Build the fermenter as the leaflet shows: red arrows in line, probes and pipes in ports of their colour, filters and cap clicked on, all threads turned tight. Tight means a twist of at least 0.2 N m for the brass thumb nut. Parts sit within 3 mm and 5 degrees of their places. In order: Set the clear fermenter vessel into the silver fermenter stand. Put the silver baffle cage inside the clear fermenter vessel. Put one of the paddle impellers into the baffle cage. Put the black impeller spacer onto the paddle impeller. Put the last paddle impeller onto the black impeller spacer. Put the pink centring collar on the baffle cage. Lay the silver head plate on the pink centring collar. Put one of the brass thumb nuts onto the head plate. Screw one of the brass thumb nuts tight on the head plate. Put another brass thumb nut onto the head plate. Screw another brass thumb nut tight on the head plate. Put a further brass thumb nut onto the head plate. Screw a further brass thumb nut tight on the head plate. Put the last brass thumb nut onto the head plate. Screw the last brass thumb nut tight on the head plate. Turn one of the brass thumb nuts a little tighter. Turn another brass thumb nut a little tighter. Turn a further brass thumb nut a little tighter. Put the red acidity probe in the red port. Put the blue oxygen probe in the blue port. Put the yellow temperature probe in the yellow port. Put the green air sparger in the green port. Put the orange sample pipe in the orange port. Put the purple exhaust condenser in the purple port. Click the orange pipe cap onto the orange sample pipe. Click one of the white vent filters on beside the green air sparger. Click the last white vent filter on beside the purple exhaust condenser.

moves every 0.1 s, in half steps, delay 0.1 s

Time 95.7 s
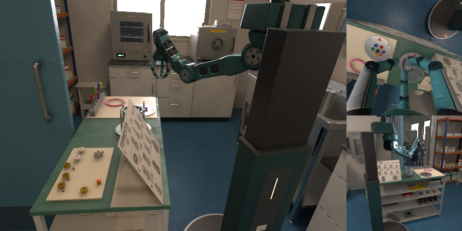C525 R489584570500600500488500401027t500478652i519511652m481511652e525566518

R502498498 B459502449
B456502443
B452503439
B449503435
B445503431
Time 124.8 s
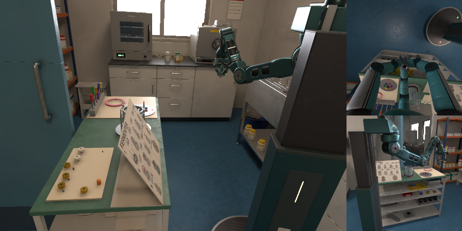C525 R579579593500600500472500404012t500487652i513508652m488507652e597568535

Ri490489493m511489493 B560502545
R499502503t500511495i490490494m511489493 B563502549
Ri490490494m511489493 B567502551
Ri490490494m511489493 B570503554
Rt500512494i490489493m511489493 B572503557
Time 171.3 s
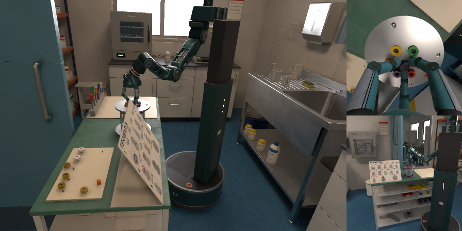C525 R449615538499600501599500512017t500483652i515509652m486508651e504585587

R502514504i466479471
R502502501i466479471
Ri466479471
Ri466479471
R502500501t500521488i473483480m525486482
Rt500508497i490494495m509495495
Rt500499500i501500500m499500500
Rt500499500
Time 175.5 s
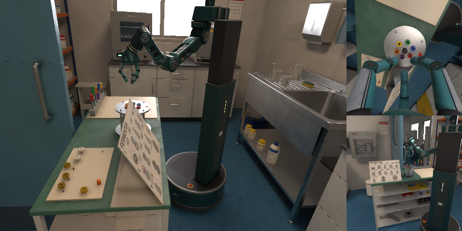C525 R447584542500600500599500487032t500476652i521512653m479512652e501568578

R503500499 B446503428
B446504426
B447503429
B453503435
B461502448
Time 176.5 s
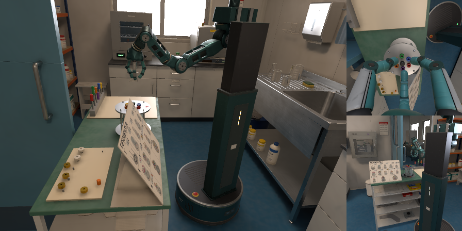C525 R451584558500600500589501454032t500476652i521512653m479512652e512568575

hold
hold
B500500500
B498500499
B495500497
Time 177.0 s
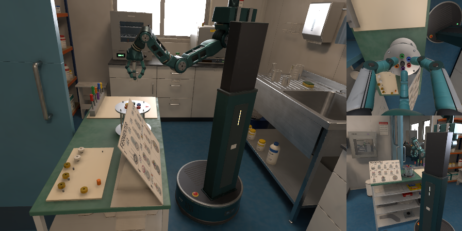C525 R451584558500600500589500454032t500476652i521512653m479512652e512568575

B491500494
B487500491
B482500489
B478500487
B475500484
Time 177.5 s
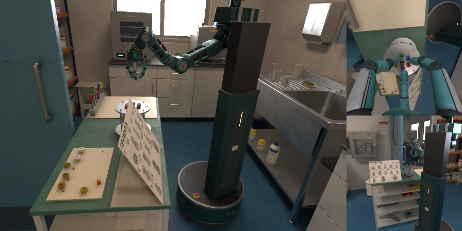C525 R452584557500600500587500451032t500476652i521512653m479512652e514568571

B472500482
B468501479
R500500500 B464501477
B460501475
B457501474
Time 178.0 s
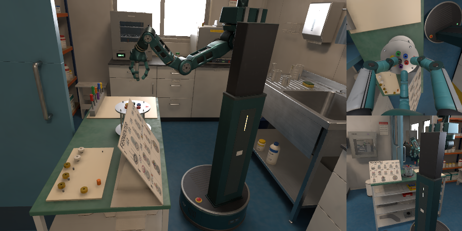C525 R457584553500600500584500445032t500476652i521512653m479512652e520568562

B453501470
B450501468
B447502466
R502500500 B444502463
B441502462
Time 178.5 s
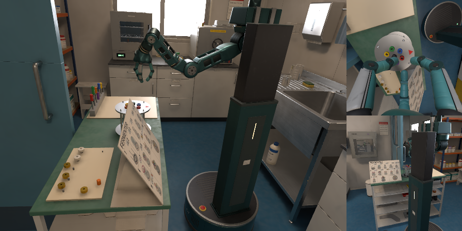C525 R463584546500600500578500437032t500476652i521512653m479512652e527568550

B439502461
B436502459
B434503457
B431503455
B429503454
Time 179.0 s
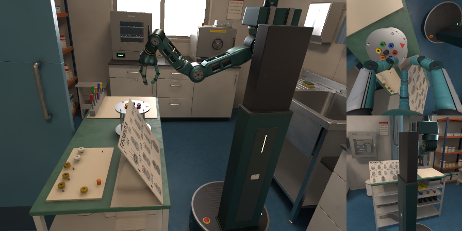C525 R471584536500600500568500427032t500476652i521512653m479512652e534568531

B427503455
B426503452
R498500501 B425504451
B423504450
B422504450
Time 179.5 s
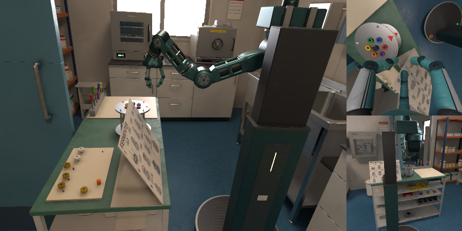C525 R479584522500600500553500415032t500476652i521512653m479512652e540568503

B421504451
B420504449
B419504449
B418504449
R500500500 B418504448
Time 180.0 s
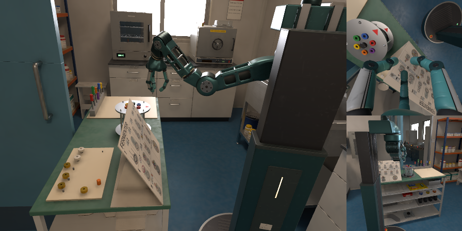C525 R484584508500600500539500408032t500476652i521512653m479512652e541568481

B419504448
B419504448
B419504449
B420504449
B421504449
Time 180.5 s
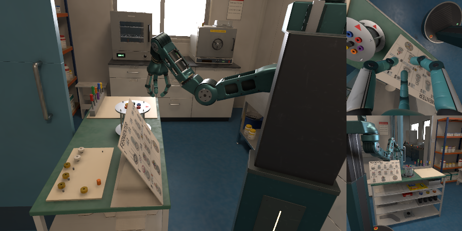C525 R486584491500600500521500402032t500476652i521512653m479512652e537568454

B422504450
B423504451
B424504452
B426504453
B428504454
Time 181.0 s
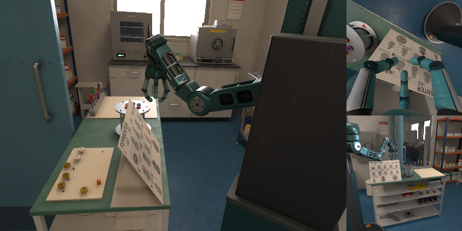C525 R485584474500600500503500400032t500476652i521512653m479512652e529568429

B429504456
B431503459
B434503461
B436503461
B439503462
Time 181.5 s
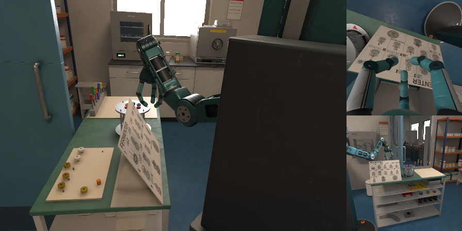C525 R482584460500600500486500401032t500476652i521512653m479512652e518568408

B441502466
B444502468
B447502469
B451502471
R500500500 B454501474
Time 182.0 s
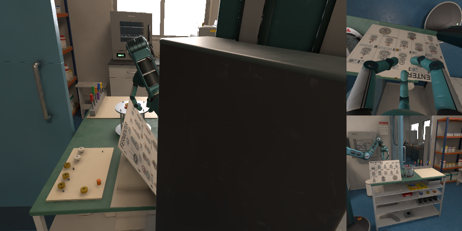C525 R477584448500600500472500404032t500476652i521512653m479512652e504568390

B457501476
B460501478
B464501480
B467500483
R500500502 B471500485
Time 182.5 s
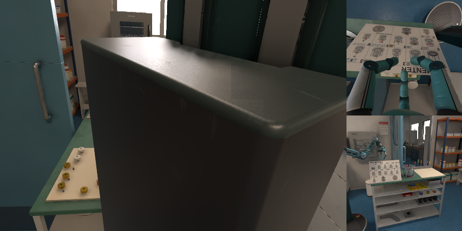C525 R473584441500600500463500407032t500476652i521512653m479512652e494568381

B475500486
B479500487
B483500489
B487500492
B491500493
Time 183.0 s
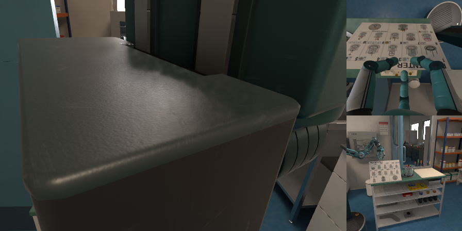C525 R469584437500600500459500409032t500476652i521512653m479512652e489568376

B494500495
B495500499
B487500513
B472499532
R493500495 B456498552
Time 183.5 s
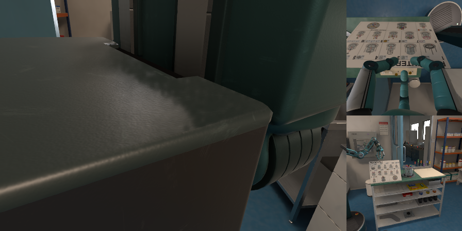C525 R467584435500600500459500409032t500476652i521512653m479512652e486568375

R482498489 B447497563
B446496564
B452497556
B466498540
B483499519
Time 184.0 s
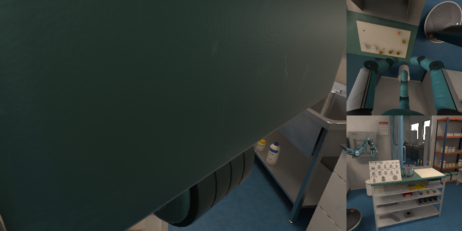C525 R419584408501600501478501403032t500476652i521512653m479512652e452568354

R515500510
R513502512
hold
hold
R494498493
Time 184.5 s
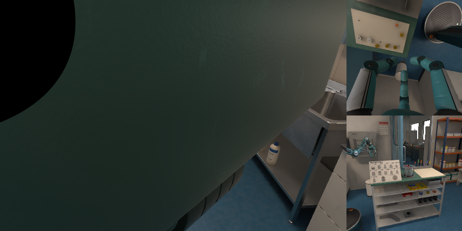C525 R414584404500600500481500402032t500476652i521512653m479512652e447568350

hold
hold
hold
hold
hold
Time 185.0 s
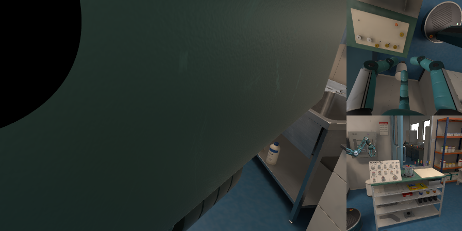C525 R414584404500600500481500402032t500476652i521512653m479512652e447568350

R502516501500498500500t500496500i503502500m496502500
R507536505500496500500
R513564510500494500500
R514584512500494500500
R514600512500492500500
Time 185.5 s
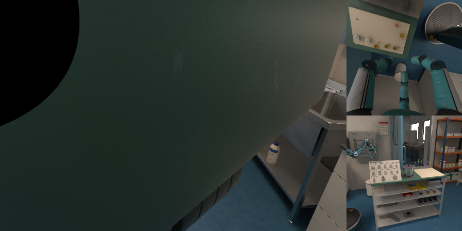C525 R415591405500600500483500401039t500472652i524514653m476514652e449572349

R514604512500492500500
R514606512500492500500
R516606513502492501500
R516606513501492503500
R516604513499492502500
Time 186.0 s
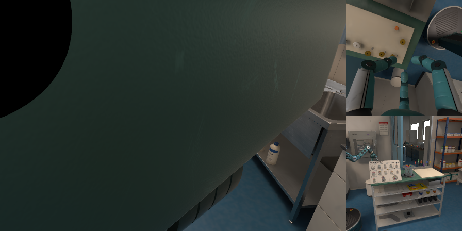C525 R419617408501600500490500400040t500472652i525514653m476514652e457585345

R514600512500492500500
R513594510502492501500
R509576506
R506554502502498501500
R502528501
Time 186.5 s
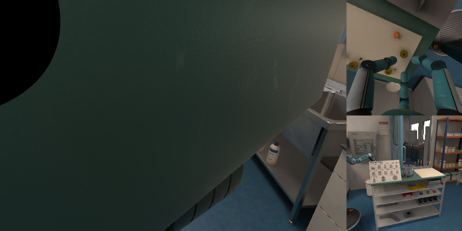C525 R422642411500600500496500400040t500472652i525514653m476514652e463591342

R502510501
hold
hold
hold
R500516500
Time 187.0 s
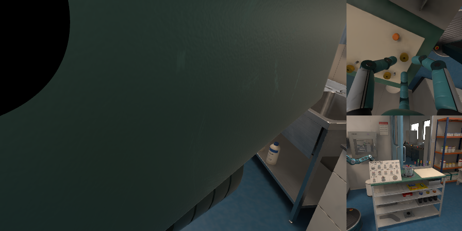C525 R422645411500600500497500400040t500472652i525514653m476514652e463592342

R498532499
R499538497
R500532500
R500530500
R500528500
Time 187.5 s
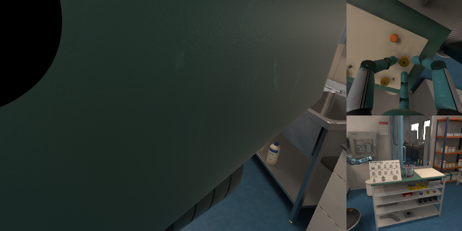C525 R422653411500600500497500400040t500472652i525514653m476514652e463592342

R500518500
hold
hold
hold
R501500498t500503500i497498500m502499500
Rt500505500i495497500m504498500
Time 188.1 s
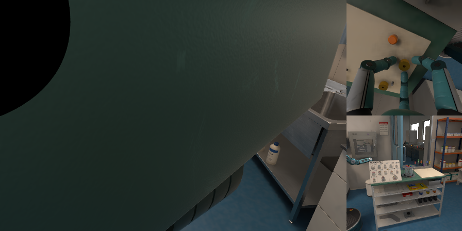C525 R422656411500600500497500400040t500472652i524514653m476514652e463592342

Rt500505500
Rt500505500i495497500m504498500
Rt500505500i495497500m504498500
Rt500505500i495497500m504498500
Rt500501500i495497500m504498500
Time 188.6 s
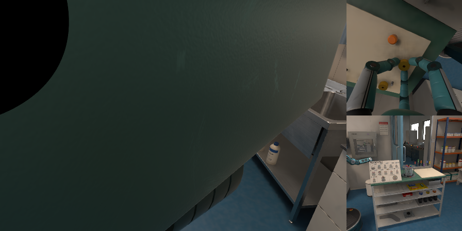C525 R422656411500600500497500400025t500480653i517510653m481511652e463592342

Rt500499500i499500499m504498500
Rm504497500
Rt500504499i495497498m502499499
Rt500508497i489494496m507496496
Rt500510496i487492494m509495494
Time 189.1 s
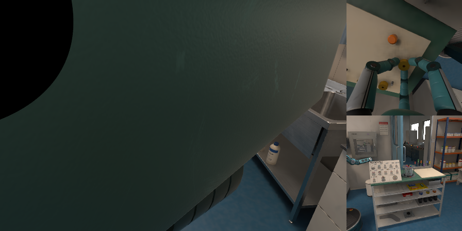C525 R422656411500600500497500400022t500480653i516509653m484509652e463592342

R500496500
R500478500
R500456500m508495496
R504432501
R507416503
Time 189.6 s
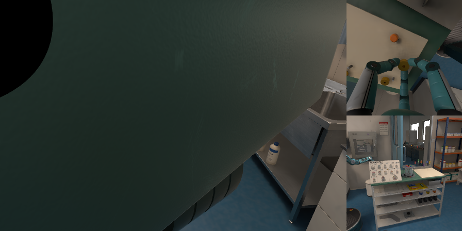C525 R422648411500600501497501400021t500480653i516509653m485509651e463592341

R510400506498502499500
R512390507498504499500t500510496i486492493m510494496
R512386507t500511495i485492492m511493495
R514388508500504500500t500512495i484491492m512493494
R527392513500506500500
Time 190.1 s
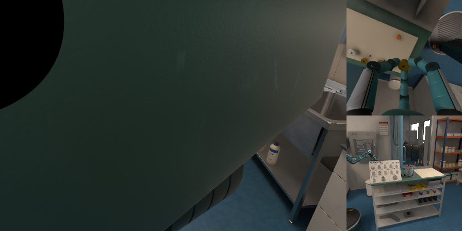C525 R425624412500600500495500400020t500480653i516509653m485509652e463589345

R541398521498510499500
R554404526498512499500
R561408531498514499500t500510496i486493493m510494495
R565410531500514500500t500509496i488494494m507495496
R566412529500514500500i488494494
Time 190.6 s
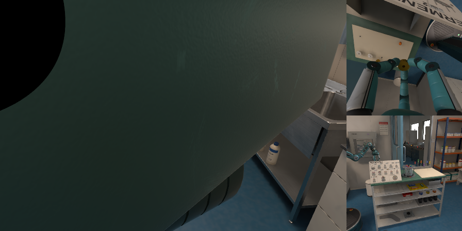C525 R439596419499600500484500401020t500480653i515509653m485509652e464578356

R572420529501516498500i488494494
R580430532499518497500i488494494
R592456535498520499500
R604482537500522500500
R608506537500522500500
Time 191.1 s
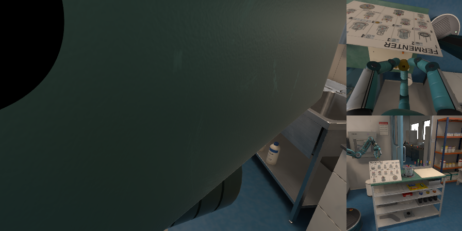C525 R460582428500600500468500405020t500480653i515509653m485509652e473569366

R607516534500522500500
R600536530500522500500
R595552525501520498500
R592564524501518498500
R591566521501518498500i487494493m508495496
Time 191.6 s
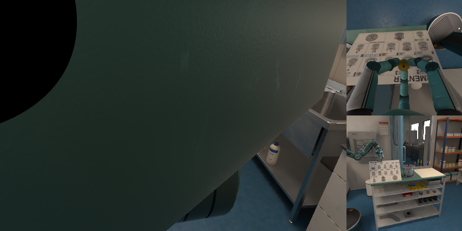C525 R486592435500600500451500413020t500480653i515509653m485509652e487573368

R587568520500518500500i488494494m507495497
R580566515500516500500t500510496i486493493m508494496
R562554512502512501500t500511495i485493492m510493495
R543542506503508499500t500512495i483492491m511492494
R520522504t500511495i485493492m509493495
